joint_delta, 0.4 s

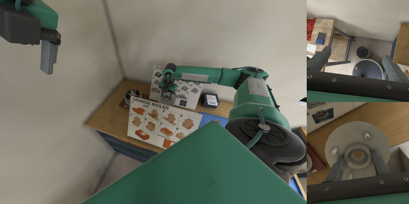R joints 68 67 -78 109 -101 85 105, 524 -381 180, -1 0 -100, -89 -45 1, 55. L joints 151 15 -106 106 133 -115 -66, 379 99 618, 10 59 -80, 64 -66 -40, 110. Torso joints 806. Base. Head -30 49. Camera 123 -42 714, 57 -33 -75, -50 -87 0

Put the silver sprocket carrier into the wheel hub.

R541330492343489529503490 L501500501501502500501500 B500500500 E501500
